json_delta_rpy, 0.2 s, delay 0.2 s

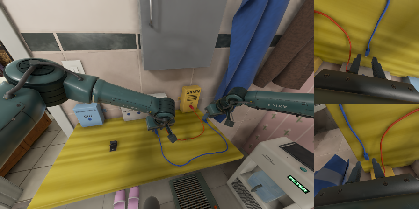R 562 -311 865, 48 8 -87, -19 98 -1, 32. L 489 -20 864, 47 11 -88, -23 97 0, 32. Base. Camera 118 -4 1241, 84 -4 -54, -4 -100 0

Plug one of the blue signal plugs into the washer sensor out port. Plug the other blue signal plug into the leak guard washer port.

{"right": {"position": {"x": 2.9, "y": 0.2, "z": -10.6}, "rotation": {"roll": 0.4, "pitch": 0.1, "yaw": 0.7}}, "left": {"position": {"x": 2.9, "y": 0.8, "z": -11.0}, "rotation": {"roll": 0.0, "pitch": -0.4, "yaw": 0.4}}}
